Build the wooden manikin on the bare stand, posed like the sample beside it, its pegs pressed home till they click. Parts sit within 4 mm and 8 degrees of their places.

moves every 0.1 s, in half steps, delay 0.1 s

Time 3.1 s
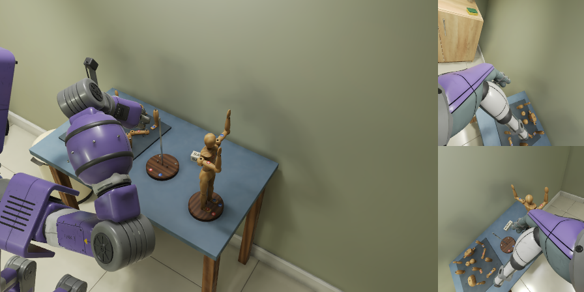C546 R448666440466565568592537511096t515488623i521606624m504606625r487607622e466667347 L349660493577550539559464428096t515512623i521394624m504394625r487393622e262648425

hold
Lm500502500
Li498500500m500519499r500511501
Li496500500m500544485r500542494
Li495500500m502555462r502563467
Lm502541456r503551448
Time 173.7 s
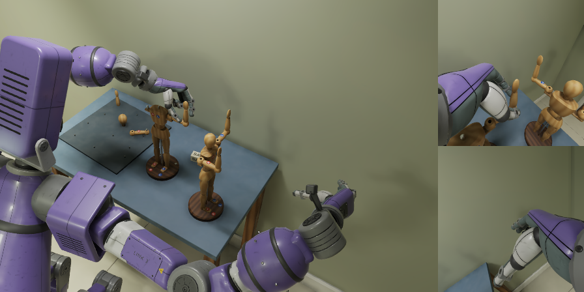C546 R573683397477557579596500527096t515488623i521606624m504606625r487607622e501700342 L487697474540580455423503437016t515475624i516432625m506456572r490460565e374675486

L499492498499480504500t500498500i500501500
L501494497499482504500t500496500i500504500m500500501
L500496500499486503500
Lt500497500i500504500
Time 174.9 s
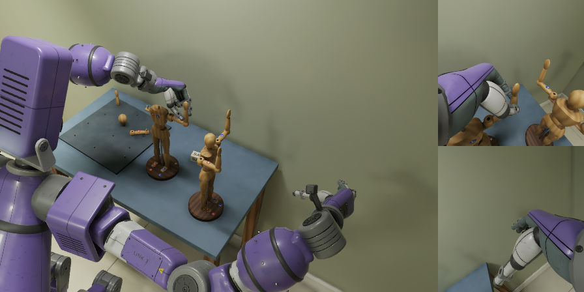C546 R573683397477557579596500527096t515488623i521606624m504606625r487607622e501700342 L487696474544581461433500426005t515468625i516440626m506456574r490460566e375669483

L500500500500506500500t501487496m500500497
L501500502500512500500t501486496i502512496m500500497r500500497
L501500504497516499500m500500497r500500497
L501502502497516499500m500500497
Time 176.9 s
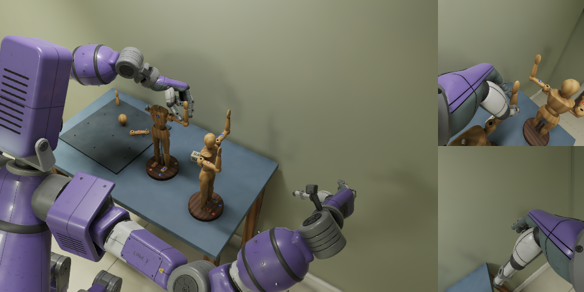C546 R573683397477557579596500527096t515488623i521606624m504606625r487607622e501700342 L487697474535580451418500442008t516470624i516438625m507456564r490458556e377678486

Li499495500m500500504r500502506
Lm500499505r500501506
Lt500501500i500499500r500500505
Lm500500502
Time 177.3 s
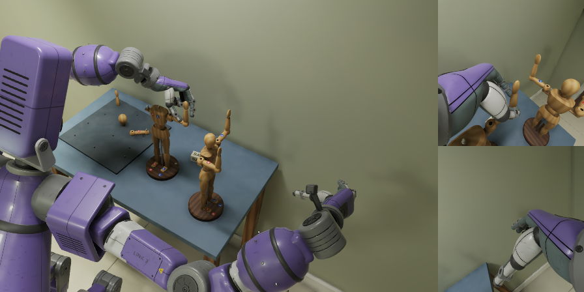C546 R573683397477557579596500527096t515488623i521606624m504606625r487607622e501700342 L487697474535580451418500442016t515474624i515432625m507456568r490460562e377678486

L500498500501494502500m499500502
L499496498501488502500m499500502r500500501
L497496497503482501500m500500502
L497494497503478501500t500498500i500502500m500501503
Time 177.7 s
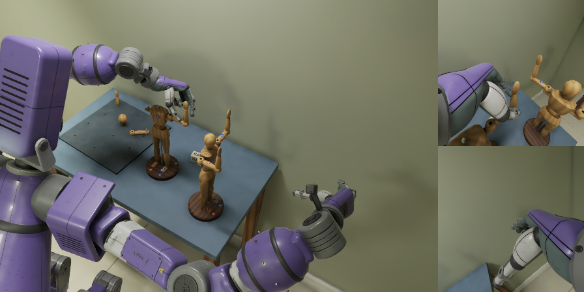C546 R573683397477557579596500527096t515488623i521606624m504606625r487607622e501700342 L487697474536580453421499439016t515475624i515431625m506455571r490460566e376676486

L497494499500482500500t500496500i500504500
L499496498500486500500i500504500
Lt500497500i500505500
L500498500t500497500i500505500
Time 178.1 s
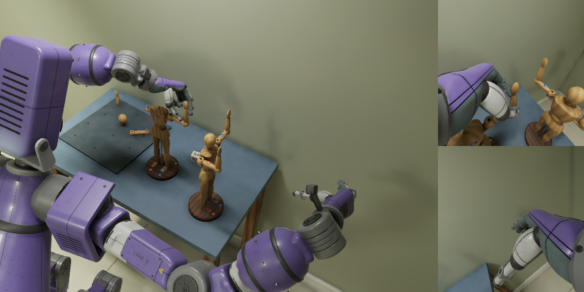C546 R573683397477557579596500527096t515488623i521606624m504606625r487607622e501700342 L487696474542581458430500429011t515472624i515434625m506457574r490460566e375671484

Lt500497500i500505500
Lt500497500i501505500
Lt500497500i501505500
Lt500499500i500503499
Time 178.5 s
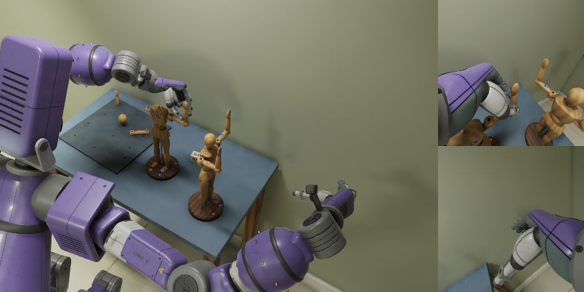C546 R573683397477557579596500527096t515488623i521606624m504606625r487607622e501700342 L487696474542581459430500428006t515469624i516439626m506456574r490460566e375670484

Lt500493498i500507497m500500498r500500498
Lt501488496i502512495m500500497r500500497
Lt501486495i502513495m500500497
L500502500500506500500m500500497r500500497
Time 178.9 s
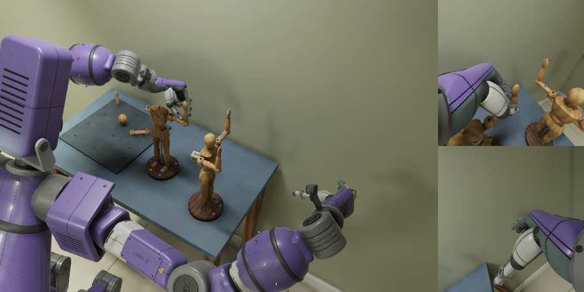C546 R573683397477557579596500527096t515488623i521606624m504606625r487607622e501700342 L487696474542581459430500428004t515468624i516441625m506456572r490460564e375670484

L501502502497510499500t501487496m500500497r500500497
L501502504497514499500m500500497
L501500504497514499500m500500497r500500497e504514505
hold
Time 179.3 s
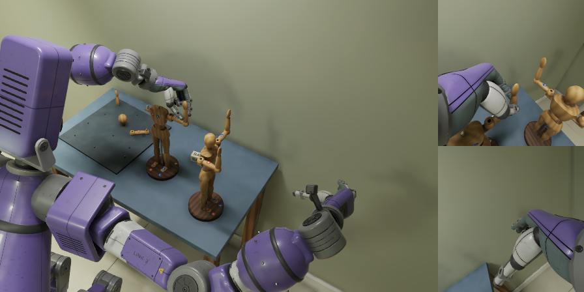C546 R573683397477557579596500527096t515488623i521606624m504606625r487607622e501700342 L487696474540580455426499433004t516467624i516441625m506456569r490460561e375673485

Lm500500497r500499497
hold
Lm500500497r500499498
L500500500500502500500
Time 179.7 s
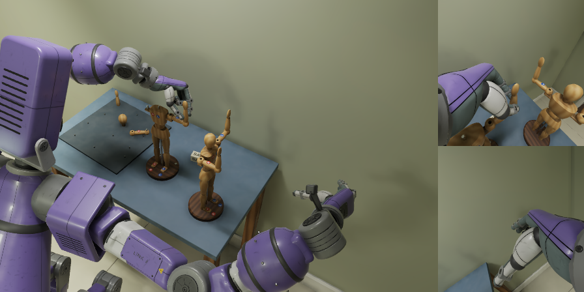C546 R573683397477557579596500527096t515488623i521606624m504606625r487607622e501700342 L487696475538580453424499436004t516467624i516442625m506456566r490459558e375674485

L500500500500506500500
L502500499500508500500t500490497i501509497m500499499r500499499
L502502499500506500500t500497499i500503499m500499500r500499500
L500504500t500501500i500499500m500500501r500500501
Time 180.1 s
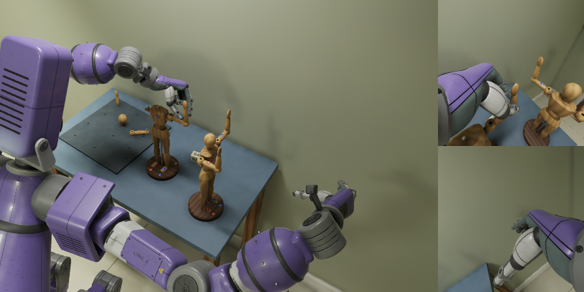C546 R573683397477557579596500527096t515488623i521606624m504606625r487607622e501700342 L487696475537580452421499438004t516467624i516441625m506456564r490458556e376675486

L500506500t500501500i500499500r500501501
L500508500t500502500i500498500
Lt500502500i500498500
L500502500t500506500i500493500m500501501r500500501
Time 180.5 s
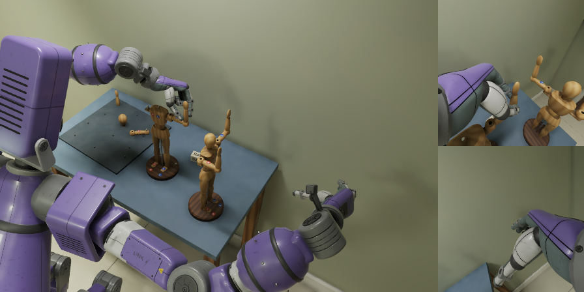C546 R573683397477557579596500527096t515488623i521606624m504606625r487607622e501700342 L487697475536580452421499439007t516469624i516439625m506456565r490458557e376676486

Li499493500m500502504r500501505
Lt499503500m500502504r500501506
Lt499501500m500502504r500501506
Lm500500502r500500504
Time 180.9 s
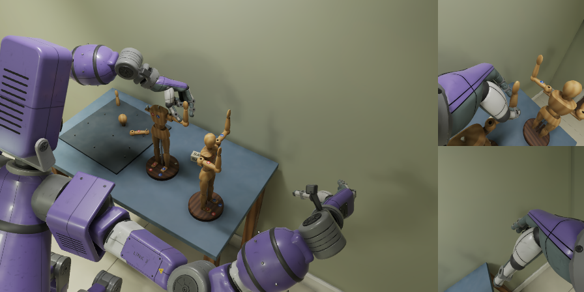C546 R573683397477557579596500527096t515488623i521606624m504606625r487607622e501700342 L487697475536580452421499439015t515475624i515432625m506458568r490460562e376676486

Lm500500502r500500503
L500498500501496502500m500500502
L499498498501490502500m500500502
L499496496503482501500m500500502
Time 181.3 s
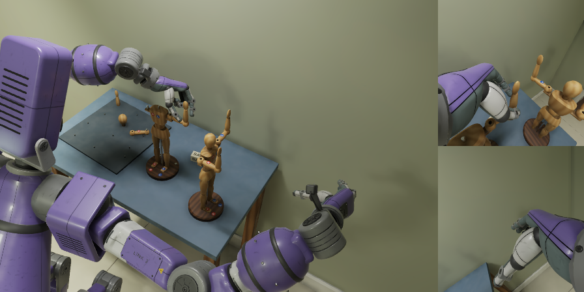C546 R573683397477557579596500527096t515488623i521606624m504606625r487607622e501700342 L487697475537580453422499437015t515475624i515431625m507458571r490460566e376675486

L497494497502478499500t500499500i500502500m500498503
L497494499502482499500t500496500i500504500
L498496501503488501500
L500498500i500504500
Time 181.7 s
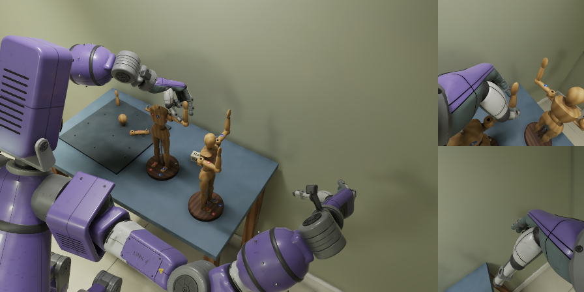C546 R573683397477557579596500527096t515488623i521606624m504606625r487607622e501700342 L487696474542581459431499428013t515473624i515434625m507457574r490460566e375670484

L499500498500498500500t500497500i500504500
Li500504500
Lt500497500i501504500
Lt500497500i501504500
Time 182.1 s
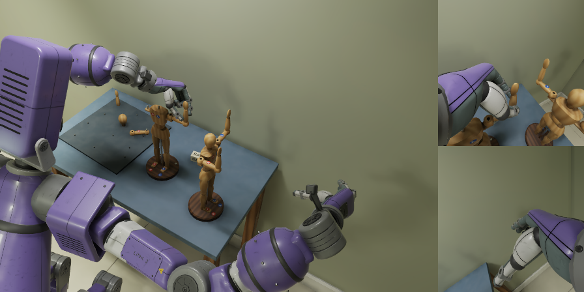C546 R573683397477557579596500527096t515488623i521606624m504606625r487607622e501700342 L487696474543581460432500426008t515470624i515438625m507457574r490460566e374669484

Lt500497500i501504500
Lt500499500i500502499
Lt501494498i501507497m500500498r500500499
Lt501488496i502512495m500500497r500500497
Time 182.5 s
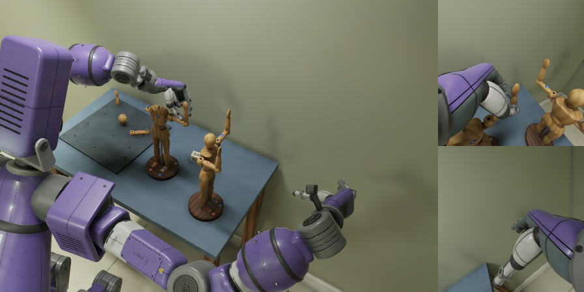C546 R573683397477557579596500527096t515488623i521606624m504606625r487607622e501700342 L487696474543581460432500427006t515469624i516440625m507456574r490460566e374669484

L501500502498506501500t501487496i502512496m500500497
L501500502498512501500t501487496m500500497r500500497
L503502503497514499500m500500497r500500497
L503502501497512499500m500500497
